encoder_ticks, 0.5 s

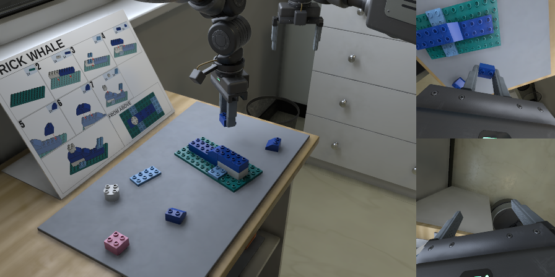R joints 35 -4 -3 67 -6 -102 46, 619 -204 125, 0 0 -100, -59 -81 0, 110. L joints 71 19 -108 87 -65 -17 53, 474 151 75, 0 -1 -100, 97 -25 0, 31. Torso joints 866. Base. Camera -245 713 637, 68 -47 -56, -57 -82 0
2447,2007,2017,2807,1977,886,2575,110,2853,2264,821,3043,1312,1854,2649,31,866,0,0,2048

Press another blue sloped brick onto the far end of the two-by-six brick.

2447,2007,2017,2807,1977,886,2575,110,2917,2327,701,3088,1410,1901,2115,0,866,0,0,2048
